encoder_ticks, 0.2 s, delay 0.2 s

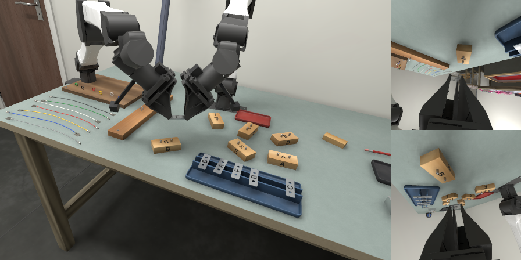R joints 46 54 37 63 48 -55, 382 159 105, -26 70 -66, -94 -35 -1, 19. L joints 0 -4 118 48 49 -64, 361 215 102, 23 -66 -71, 94 33 0, 20. Camera 928 323 420, -84 -12 -54, -20 98 9
2570,2659,2472,2766,2590,1426,19,2051,2000,3389,2595,2601,1325,20

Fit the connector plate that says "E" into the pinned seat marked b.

2570,2659,2477,2766,2590,1426,9,2051,2000,3389,2596,2600,1322,36
